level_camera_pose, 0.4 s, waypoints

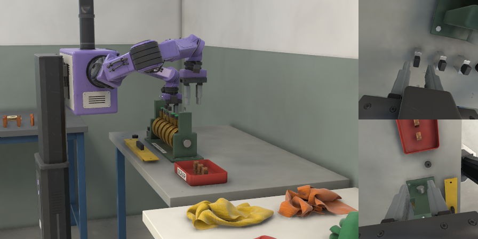R 53 275 1958, 0 100 0, -95 0 -31, 34. L -39 442 2561, -1 100 0, -95 -1 -31, 30. Base. Camera 1356, 0 17 98, 100 0 0
R513569739500600500405500469034 L490610890499600500405499469030 B500500500

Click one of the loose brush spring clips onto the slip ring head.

R513569739500600500405500469035 L491621891500600500405500469030
